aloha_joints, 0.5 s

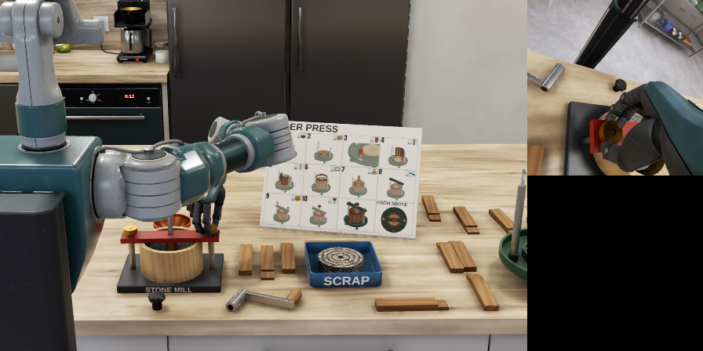R joints 89 37 -106 61 125 -99 -132, 542 -218 130, 1 1 -100, -90 45 0, 23, tips 15 28 124, 24 65 125, 6 66 125, -10 40 64, -21 39 58. Torso joints 831. Base. Camera -1107 -382 879, 94 2 -35, 2 -100 0
[1.548, 0.639, -1.851, 1.058, 2.185, -1.728, -2.307, 0.24, 0.015, 0.028, 0.124, 0.024, 0.065, 0.125, 0.006, 0.066, 0.125, -0.010, 0.040, 0.064, -0.021, 0.039, 0.058, 0.831, 0.000, 0.000, 0.000]

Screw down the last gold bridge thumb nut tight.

[1.597, 0.980, -1.893, 1.473, 2.246, -1.013, -1.299, 0.08, 0.017, 0.045, 0.119, 0.022, 0.056, 0.123, 0.006, 0.057, 0.122, -0.010, 0.040, 0.059, -0.020, 0.040, 0.054, 0.832, 0.000, 0.000, 0.001]
